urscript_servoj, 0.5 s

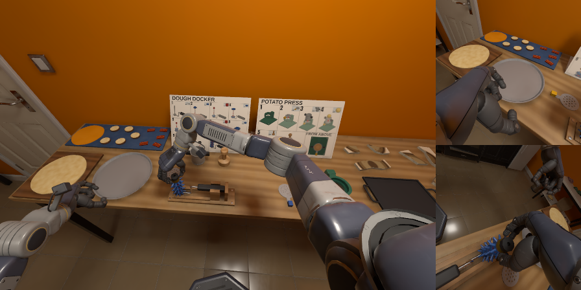R joints 6 71 -77 54 101 -74 -70, 501 72 143, 0 0 -100, -36 93 0, 36, tips 15 22 124, 24 72 126, 6 73 125, -10 40 66, -22 39 59. L joints 104 51 -100 116 41 -48 64, 465 314 170, 37 -49 -79, -81 -59 -1, 29, tips 16 -16 107, 16 -77 107, 6 -44 74, -10 -40 66, -22 -39 60. Torso joints 692. Base. Head -12 46. Camera 112 -16 695, 68 -15 -72, -21 -98 0
servoj([0.1026, 1.2356, -1.3393, 0.9417, 1.7670, -1.2970, -1.2210]) # right
rq_move(160) # right
set_thumb([0.015, 0.022, 0.124]) # right
set_index([0.024, 0.072, 0.126]) # right
set_middle([0.006, 0.073, 0.125]) # right
set_ring([-0.010, 0.040, 0.066]) # right
set_little([-0.022, 0.039, 0.059]) # right
servoj([1.8186, 0.8916, -1.7444, 2.0192, 0.7203, -0.8396, 1.1144]) # left
rq_move(177) # left
set_thumb([0.016, -0.016, 0.107]) # left
set_index([0.016, -0.077, 0.107]) # left
set_middle([0.006, -0.044, 0.074]) # left
set_ring([-0.010, -0.040, 0.066]) # left
set_little([-0.022, -0.039, 0.060]) # left
set_torso([0.692])
set_base([0.000, 0.000, 0.0000])
set_head([-0.2126, 0.7977])

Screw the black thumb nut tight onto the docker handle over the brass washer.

servoj([-0.0964, 1.3074, -1.3182, 0.6101, 1.8521, -1.5692, -1.7063]) # right
rq_move(161) # right
set_index([0.024, 0.072, 0.125]) # right
set_ring([-0.010, 0.040, 0.065]) # right
set_little([-0.021, 0.039, 0.059]) # right
servoj([1.8186, 0.8914, -1.7441, 2.0211, 0.7195, -0.8410, 1.1155]) # left
set_middle([0.006, -0.044, 0.073]) # left
set_little([-0.021, -0.039, 0.059]) # left
set_base([0.000, 0.000, -0.0001])
